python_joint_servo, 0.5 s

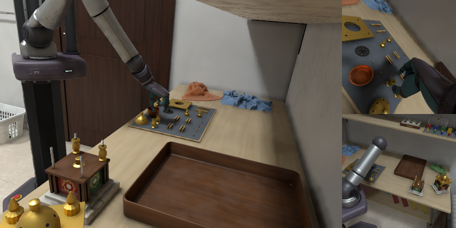R joints -22 56 36 106 48 -19 -76, 369 429 78, 0 1 -100, 50 86 0, 19, tips 15 23 124, 15 71 126, 6 43 74, -10 40 66, -21 39 59. Torso joints 735. Camera 1263 -113 472, -77 52 -37, 53 84 8
arm.servo_j([-0.383, 0.985, 0.632, 1.842, 0.836, -0.336, -1.334])
arm.gripper.move(0.019)
arm.move_thumb(0.015, 0.023, 0.124)
arm.move_index(0.015, 0.071, 0.126)
arm.move_middle(0.006, 0.043, 0.074)
arm.move_ring(-0.010, 0.040, 0.066)
arm.move_little(-0.021, 0.039, 0.059)
torso.move(0.735)

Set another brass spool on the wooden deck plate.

arm.servo_j([-0.369, 1.069, 0.652, 1.823, 0.770, -0.389, -1.324])
arm.gripper.move(0.020)
arm.move_thumb(0.015, 0.022, 0.124)
arm.move_middle(0.006, 0.043, 0.075)
arm.move_little(-0.021, 0.040, 0.059)
